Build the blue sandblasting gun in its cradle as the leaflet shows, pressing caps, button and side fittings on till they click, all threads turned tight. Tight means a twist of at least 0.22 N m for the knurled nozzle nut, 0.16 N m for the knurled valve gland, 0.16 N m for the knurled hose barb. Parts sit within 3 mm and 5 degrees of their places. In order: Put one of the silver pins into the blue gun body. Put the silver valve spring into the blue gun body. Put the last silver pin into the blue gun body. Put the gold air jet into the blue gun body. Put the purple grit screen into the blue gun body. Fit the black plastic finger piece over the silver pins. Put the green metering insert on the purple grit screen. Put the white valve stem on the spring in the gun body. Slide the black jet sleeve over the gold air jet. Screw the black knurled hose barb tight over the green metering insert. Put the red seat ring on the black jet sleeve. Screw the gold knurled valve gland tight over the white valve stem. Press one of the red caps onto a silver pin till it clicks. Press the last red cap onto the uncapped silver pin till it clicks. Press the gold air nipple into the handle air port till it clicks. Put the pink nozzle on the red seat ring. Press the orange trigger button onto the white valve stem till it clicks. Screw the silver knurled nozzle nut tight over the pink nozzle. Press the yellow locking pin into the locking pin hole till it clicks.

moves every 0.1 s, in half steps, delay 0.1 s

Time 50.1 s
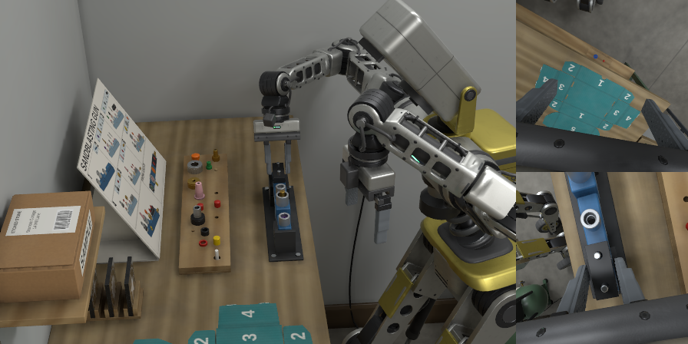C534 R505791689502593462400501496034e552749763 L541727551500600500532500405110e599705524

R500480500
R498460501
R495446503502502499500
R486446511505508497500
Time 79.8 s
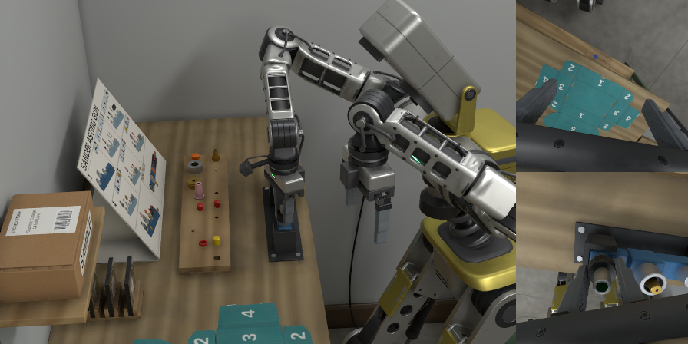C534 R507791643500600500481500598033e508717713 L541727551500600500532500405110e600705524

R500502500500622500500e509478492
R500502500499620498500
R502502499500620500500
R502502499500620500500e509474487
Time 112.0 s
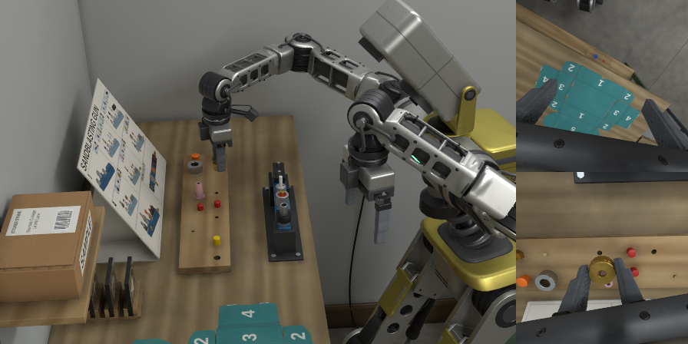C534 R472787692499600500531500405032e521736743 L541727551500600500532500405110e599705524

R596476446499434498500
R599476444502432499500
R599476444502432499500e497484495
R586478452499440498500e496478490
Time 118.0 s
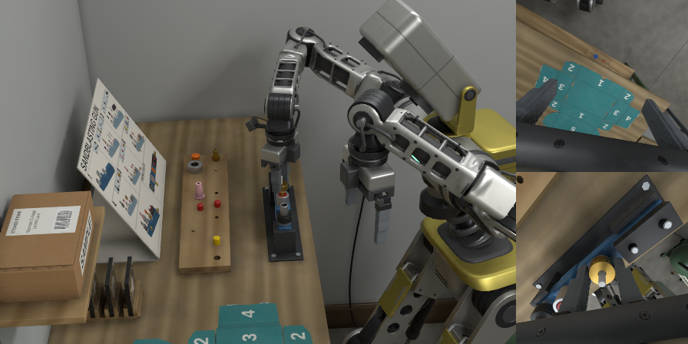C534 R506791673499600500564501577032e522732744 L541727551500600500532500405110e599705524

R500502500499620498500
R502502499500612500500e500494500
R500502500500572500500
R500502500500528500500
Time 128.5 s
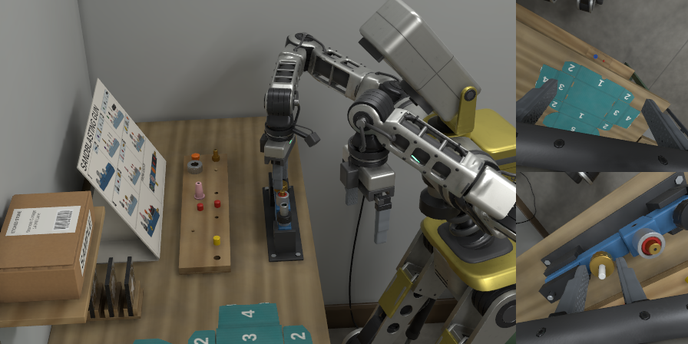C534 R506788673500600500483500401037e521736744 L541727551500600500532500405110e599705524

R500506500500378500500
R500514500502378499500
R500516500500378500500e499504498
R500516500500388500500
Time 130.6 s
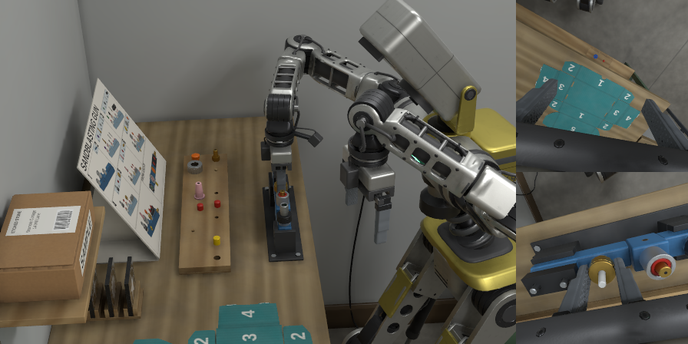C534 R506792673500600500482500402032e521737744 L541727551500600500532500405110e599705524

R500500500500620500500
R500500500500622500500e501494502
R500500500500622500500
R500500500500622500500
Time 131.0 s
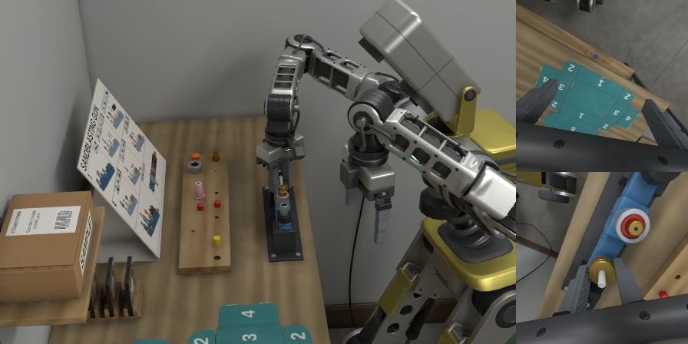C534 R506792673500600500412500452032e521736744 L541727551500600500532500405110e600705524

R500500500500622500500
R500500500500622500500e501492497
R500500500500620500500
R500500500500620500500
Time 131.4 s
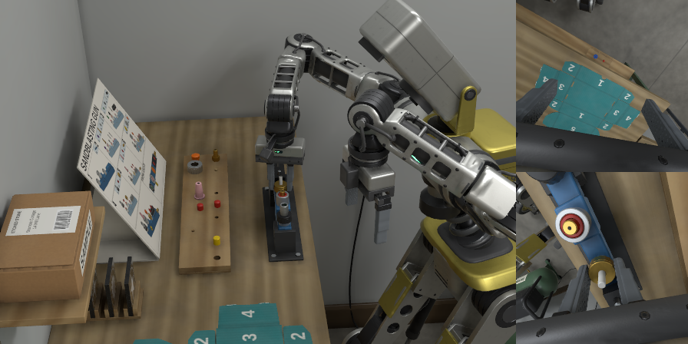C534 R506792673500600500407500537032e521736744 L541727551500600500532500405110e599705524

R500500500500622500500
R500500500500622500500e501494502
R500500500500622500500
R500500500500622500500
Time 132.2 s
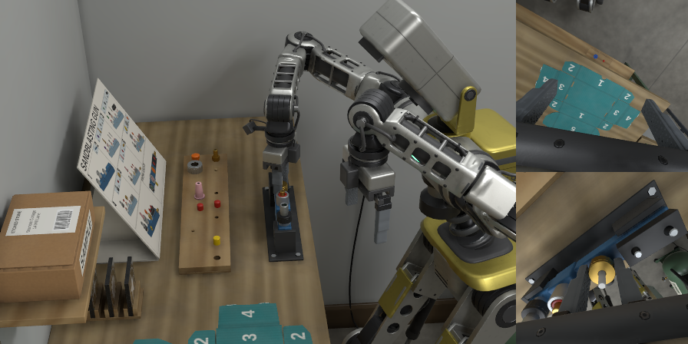C534 R506792673500600500555500583032e522734744 L541727551500600500532500405110e600705524

R500500500500620500500
R500500500500614500500e501494497
R500500500500574500500
hold
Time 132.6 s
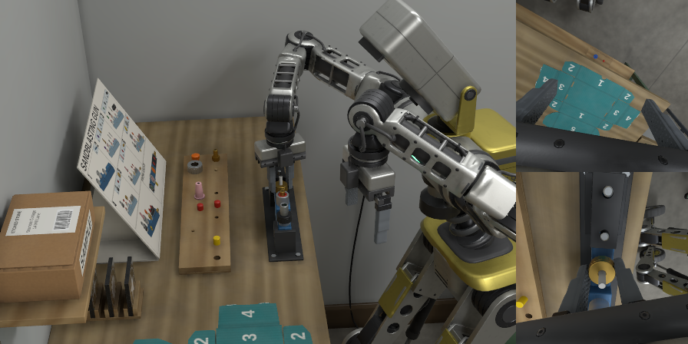C534 R506792673500600500599500516032e522734744 L541727551500600500532500405110e599705524

hold
hold
R500500500500500500510
R500500500500500500505
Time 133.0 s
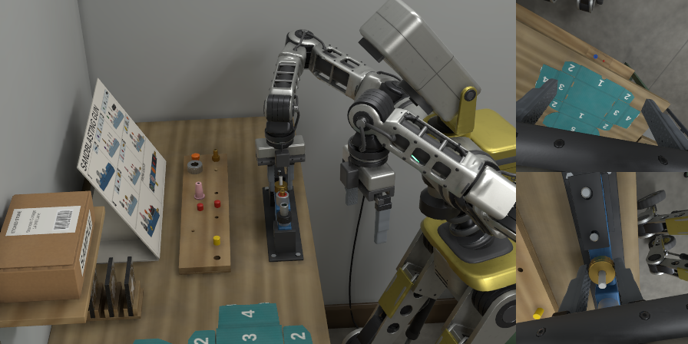C534 R506792673500600500599500512033e522734744 L541727551500600500532500405110e599705524

hold
hold
R500496500500476500500
R500486500500436500500
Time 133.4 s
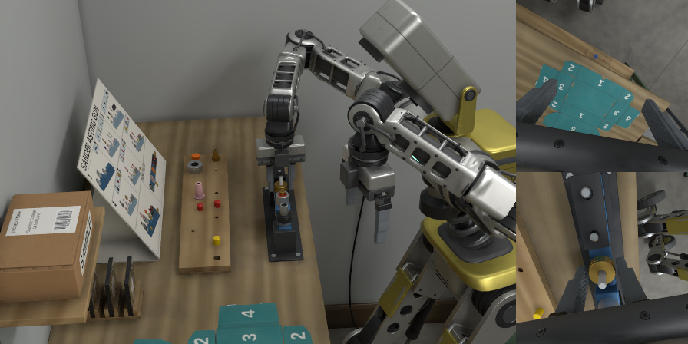C534 R506792673500600500599500512037e522734744 L541727551500600500532500405110e599705524

R500482500500404500500
R500484500500394500500e501496502
R500490500500392500500e501496502
R500496500500392500500e500498500
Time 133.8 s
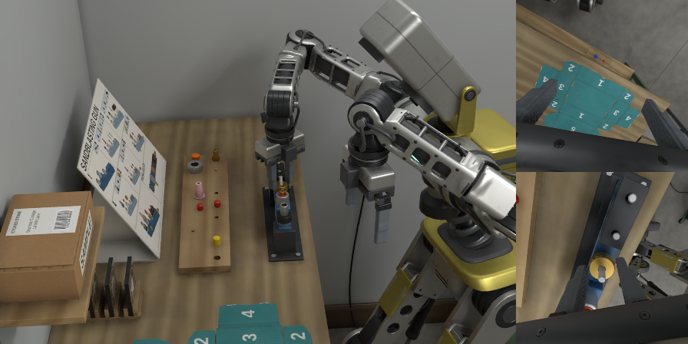C534 R506789673500600500569500572037e522733744 L541727551500600500532500405110e600705524

R500500500500392500500
R500500500500392500500
R500500500500392500500
R500500500500392500500
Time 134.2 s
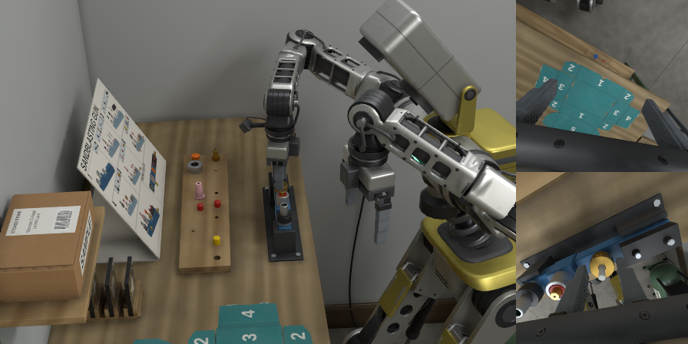C534 R506788673500600500497500600037e521735744 L541727551500600500532500405110e600705524

R500504500500392500500e501500502
R500512500500392500500
R500514500500392500500
R500516500500394500500
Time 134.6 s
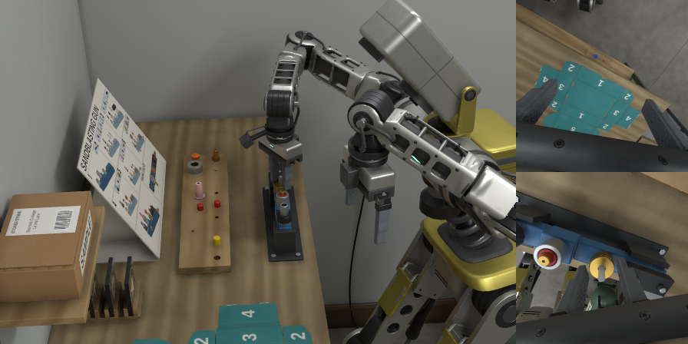C534 R506790673500600500427500568037e521736744 L541727551500600500532500405110e599705524

R500512500500416500500
R500506500500458500500
hold
hold
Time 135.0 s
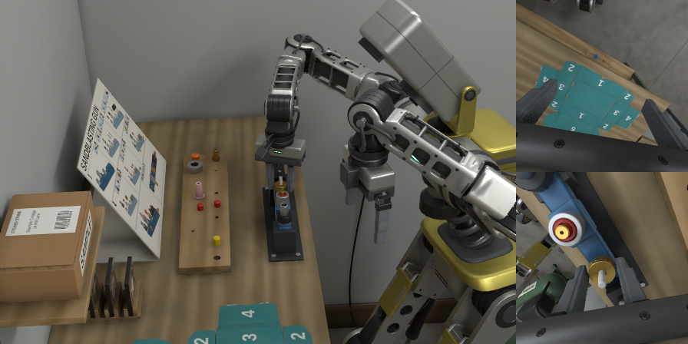C534 R506792673500600500404500527037e521737744 L541727551500600500532500405110e599705524

R500500500500500500483
hold
hold
hold
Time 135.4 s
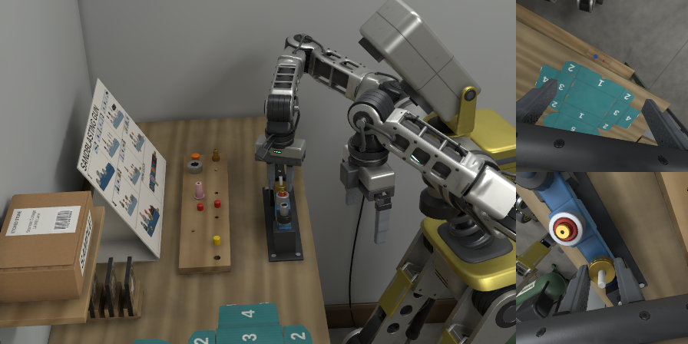C534 R506792673500600500404500527032e521737744 L541727551500600500532500405110e599705524

R500500500500508500500
R500500500500548500500e502492503
R500500500500592500500
R500500500500612500500
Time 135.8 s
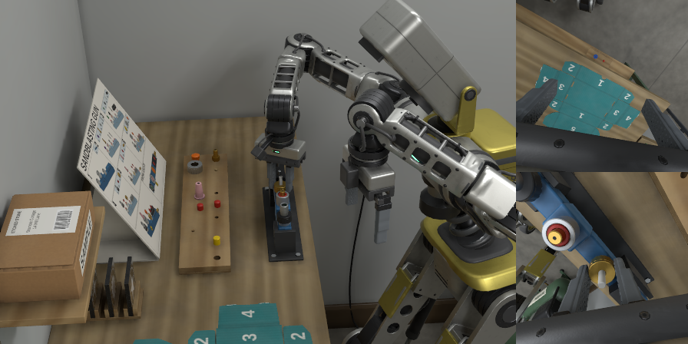C534 R506792673500600500418500557032e521736744 L541727551500600500532500405110e600705524

R500500500500616500500
R500502500500618500500e502494503
R500502500498618501500
R500502500500618500500
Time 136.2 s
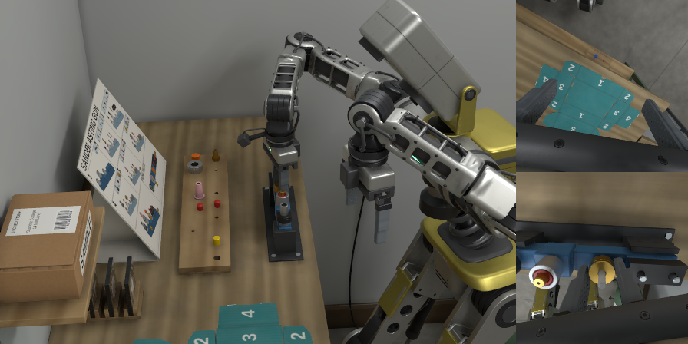C534 R506792673500600500489500599032e521735744 L541727551500600500532500405110e600705524

R500502500500618500500
R500502500500620500500e502494503
R500502500500616500500
R500502500500592500500
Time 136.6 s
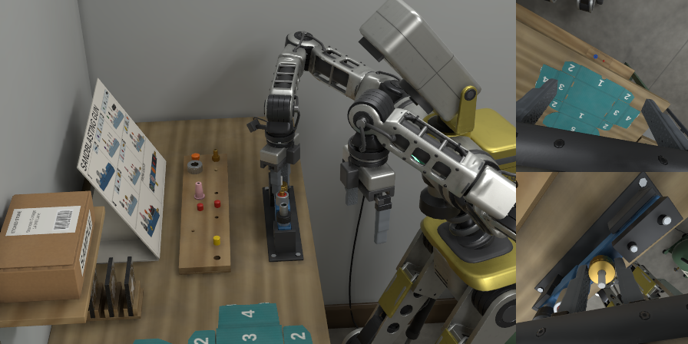C534 R506792673500600500559500581032e521735744 L541727551500600500532500405110e600705524

R500500500500564500500
R500500500500536500500
hold
hold
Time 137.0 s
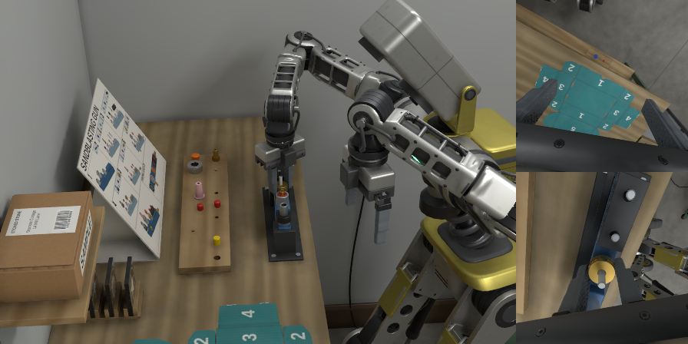C534 R506792673500600500585500553032e521735744 L541727551500600500532500405110e600705524

R501500502500502500510
R501500502500502500507
hold
hold
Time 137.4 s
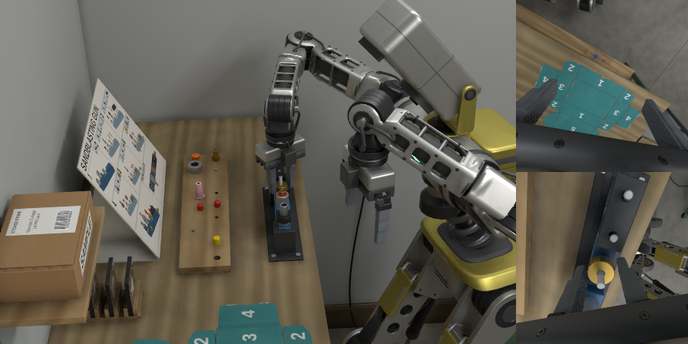C534 R506792673500600500585500552039e522735744 L541727551500600500532500405110e600705524

hold
R500492500
R500480500
R499458498
R497442499
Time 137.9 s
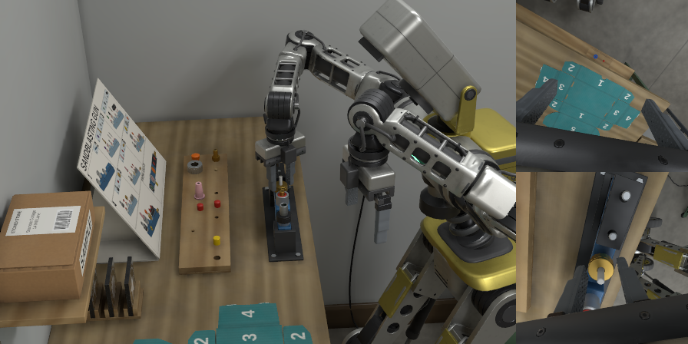C534 R506788673500600500585500552039e522734744 L541727551500600500532500405110e600705524

R491438501
R479448501500500500485
R461472501e496484490
R443498503
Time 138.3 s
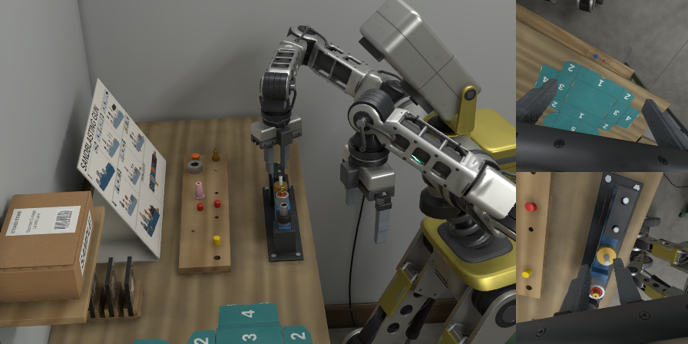C534 R502777674500600500585500552024e522730743 L541727551500600500532500405110e599705524

R421528505500498500500
R404550506
R400558507
R403558507
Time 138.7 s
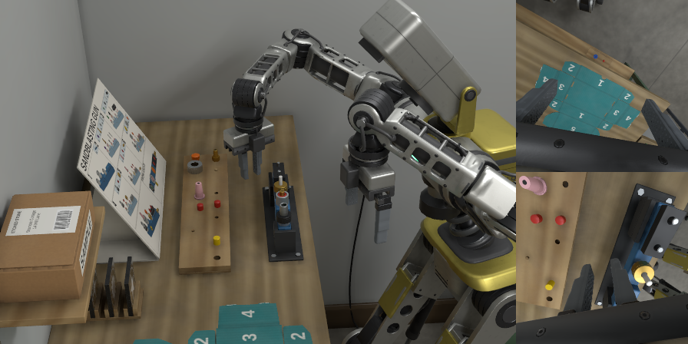C534 R483785675501600500585500553024e517732738 L541727551500600500532500405110e599705524

R404556506501498502500
R407556507
R416550506e470514460
R428542506e475512464
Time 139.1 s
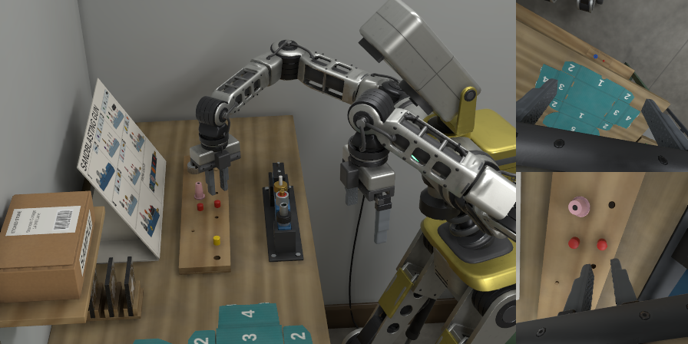C534 R464797676501600500585499553024e510736730 L541727551500600500532500405110e599705524

R450528503499498503500e484508475
R472518501e490506485
R488508500e497502495
hold
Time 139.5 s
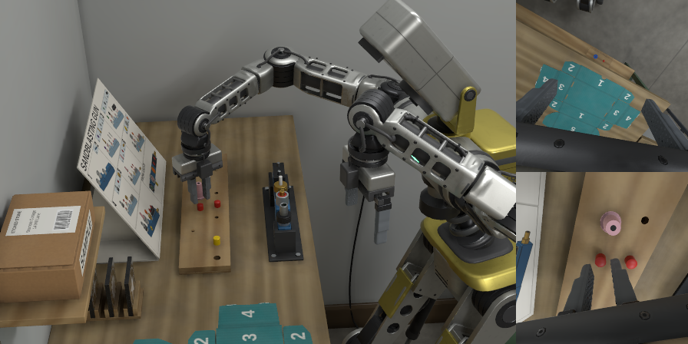C534 R457801676500600500584500554024e508737726 L541727551500600500532500405110e600705524

hold
hold
R500518500
R498536501
R498534501
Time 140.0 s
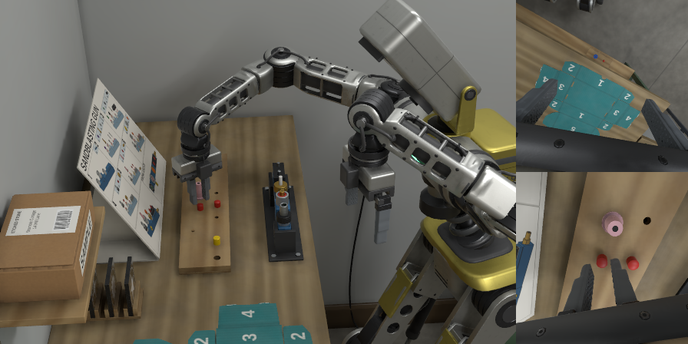C534 R457804677500600500584500554024e508739726 L541727551500600500532500405110e600705524

R500516500
R502506499
R500502500500500500483
hold
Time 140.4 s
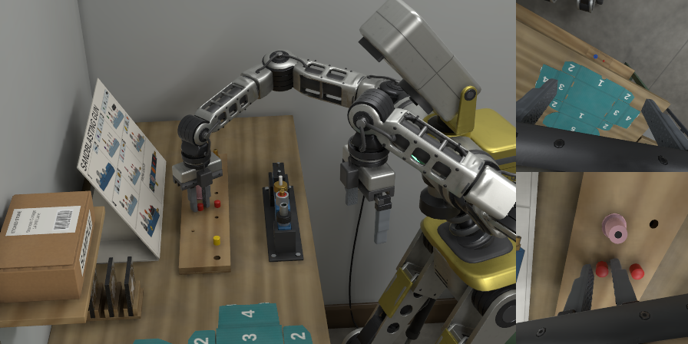C534 R457807677500600500584500554024e508740726 L541727551500600500532500405110e600705524

hold
hold
R500498500
R500488500
R503476501
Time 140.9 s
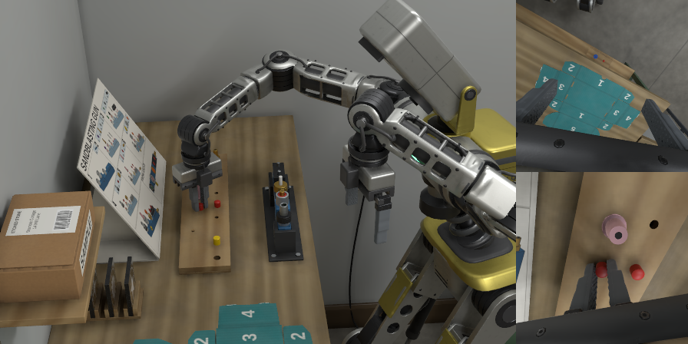C534 R457806677500600500584500554015e508739726 L541727551500600500532500405110e600705524

R513458501
R528446503
R552442507
R575450514
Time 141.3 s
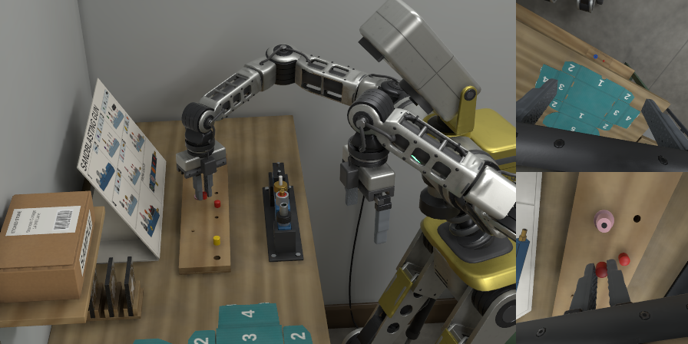C534 R463796677499600500584501554015e511736731 L541727551500600500532500405110e600705524

R596458517
R609464518
R616468519
R616470519e555498553
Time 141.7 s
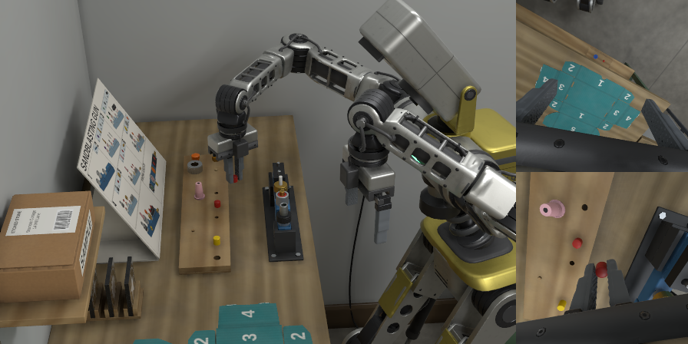C534 R484788681499600500584501554015e521735744 L541727551500600500532500405110e599705524

R606472518
R593476516
R566482510
R538490507
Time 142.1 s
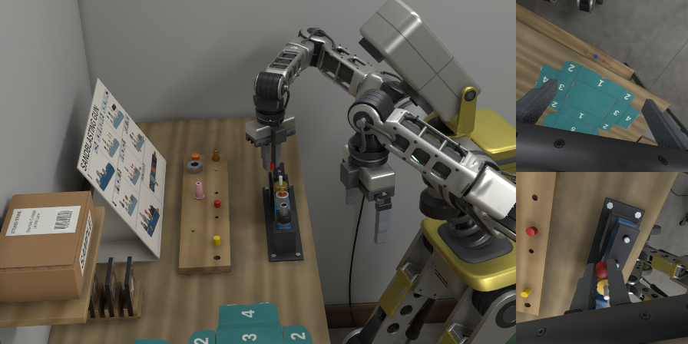C534 R504783685499600500584501554015e530736751 L541727551500600500532500405110e599705524

R517496504
hold
hold
hold
R499506498
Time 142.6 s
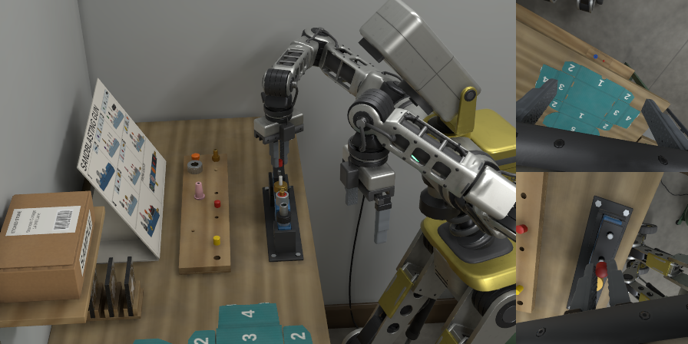C534 R506782685500600500584500554015e531736752 L541727551500600500532500405110e599705524

R499512498
R500516500
R500518500
R500520500
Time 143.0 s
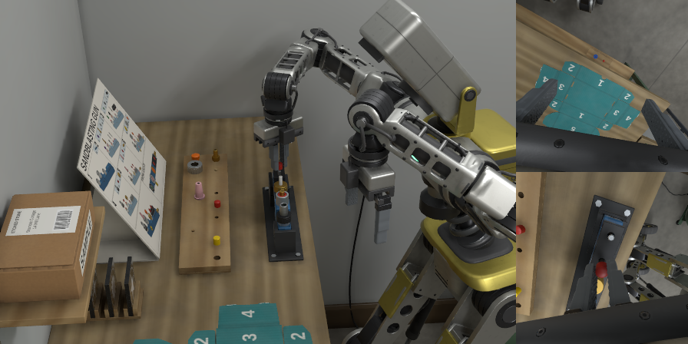C534 R506785685500600500584500554015e531737752 L541727551500600500532500405110e599705524

R500522500
R500516500
hold
hold
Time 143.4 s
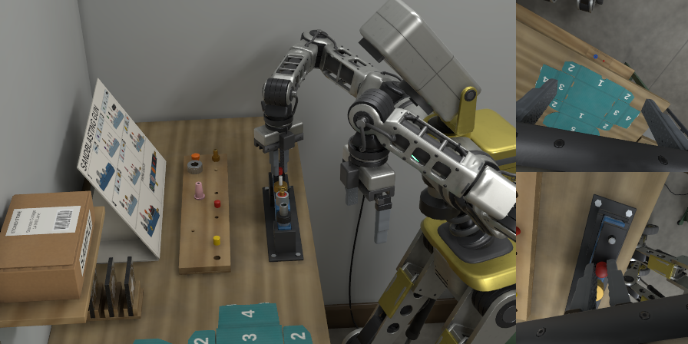C534 R506788685500600500584500554015e531738752 L541727551500600500532500405110e599705524

R500510500
R500516500
R500522500
R500526500
hold
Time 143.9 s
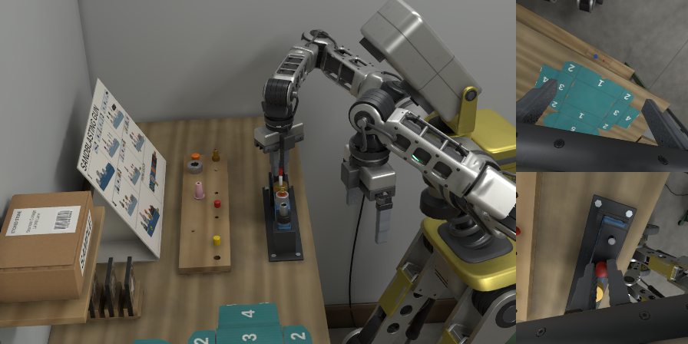C534 R506788685499600500584501554015e531738752 L542727551500600500532500405110e599705524

hold
R500514500
R500504500499500498510
R500502500499500498507
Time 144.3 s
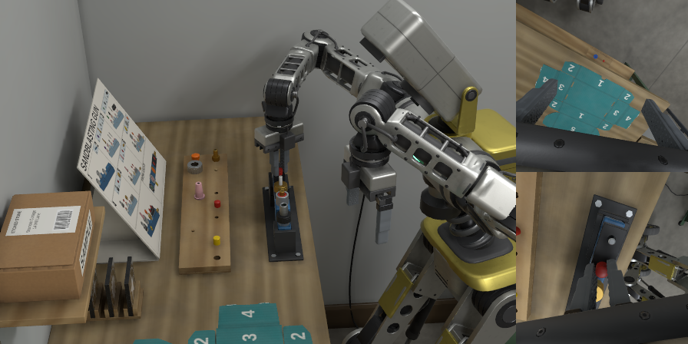C534 R506788685499600500584500554015e531738752 L541727551500600500532500405110e599705524

hold
hold
R500498500
R500488500
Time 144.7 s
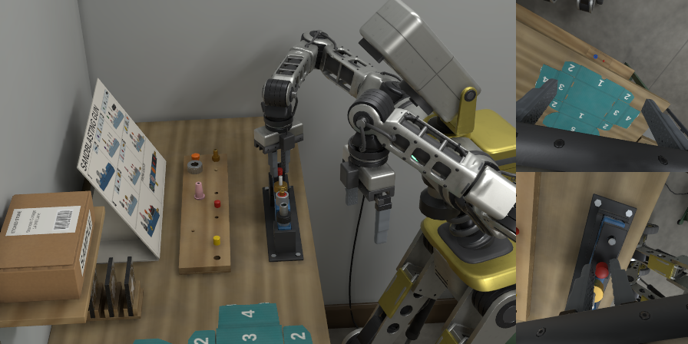C534 R506788685500600500584500554022e531738752 L541727551500600500532500405110e599705524

R500476500
R496460498
R489454498
R471466495
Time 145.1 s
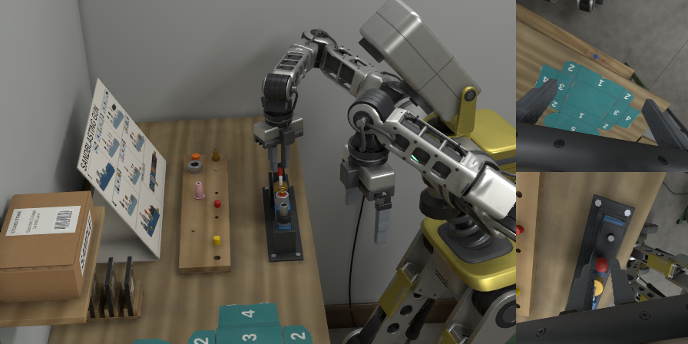C534 R505782685500600500584500554022e530736751 L541727551500600500532500405110e599705524

R451488493500500500503
R424524489e469488474
R404556487
R397572487
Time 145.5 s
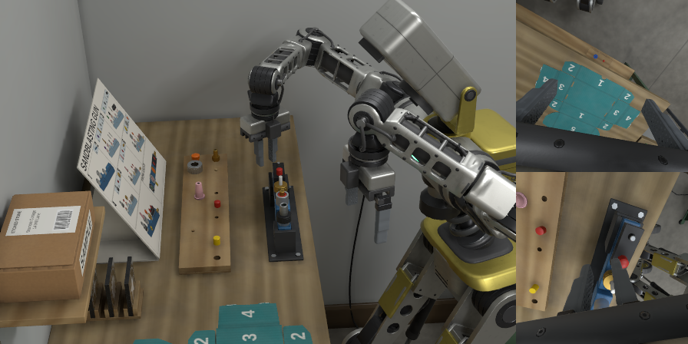C534 R495781683500600500584500554025e526735748 L541727551500600500532500405110e599705524

R400574488
R410566489
R425554491
R449538494
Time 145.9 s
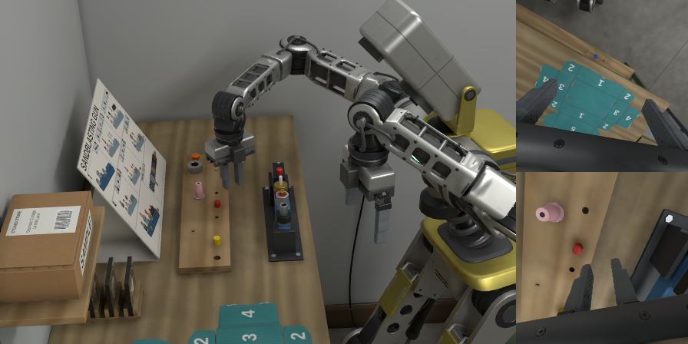C534 R473797680500600500584500554025e515737737 L541727551500600500532500405110e600705524

R469524496
hold
hold
R500500500
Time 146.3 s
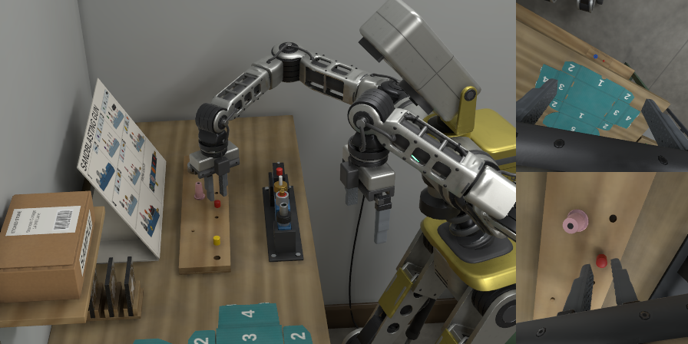C534 R467801679500600500584500554025e513738735 L541727551500600500532500405110e600705524

hold
R500504500
R500520500
R500534500
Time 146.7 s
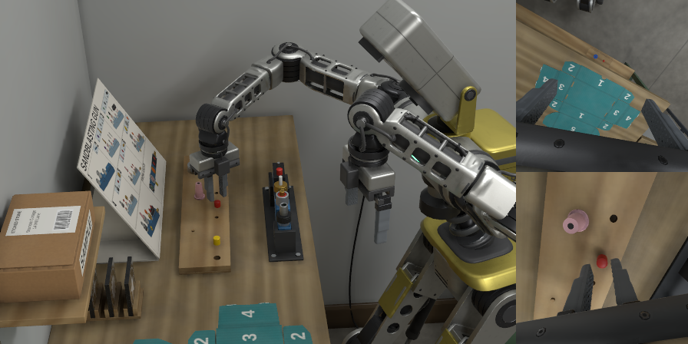C534 R467802679500600500584501554025e513738735 L541727551500600500532500405110e599705524

R500530500e498500497
R500516500e498498497
R500504500
hold
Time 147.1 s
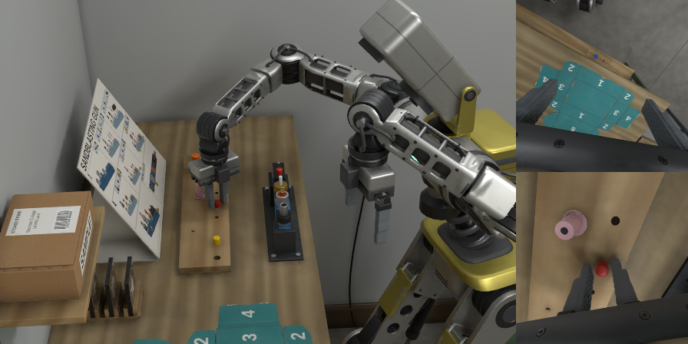C534 R467807679500600500584500554025e513739734 L541727551500600500532500405110e599705524

R500502500
R500500500500500500482
R500500500
hold
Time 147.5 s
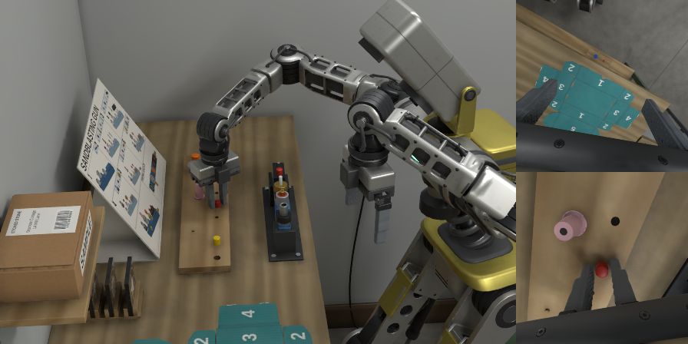C534 R467807680500600500584500554015e513739734 L541727551500600500532500405110e599705524

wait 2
R500492500
R503480501
R516464506
R534452512
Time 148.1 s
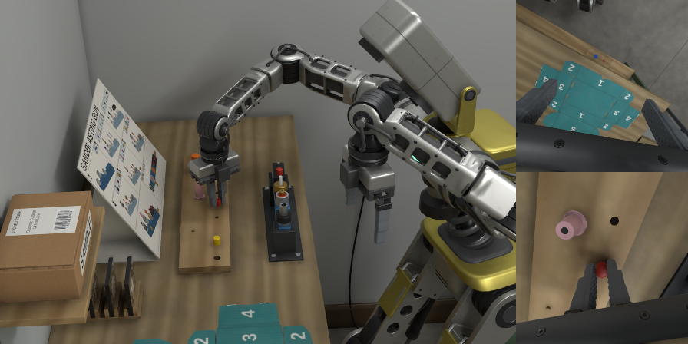C534 R468804680500600500584500554015e514738736 L541727551500600500532500405110e599705524

R553446521
R569444527
R584444532
R592448536
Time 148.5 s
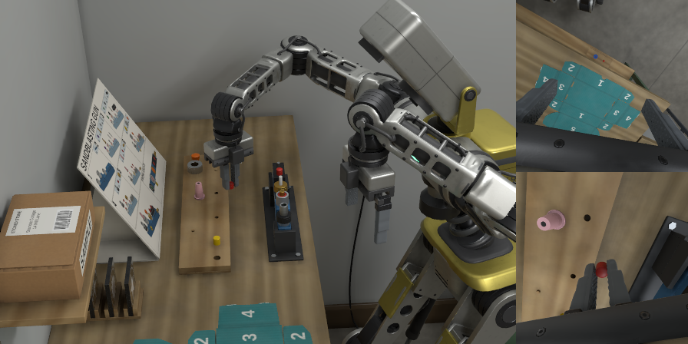C534 R480793684499600499584501554015e523737746 L541727551500600500532500405110e599705524

R592454536
R588458534
R575468528
R559482522
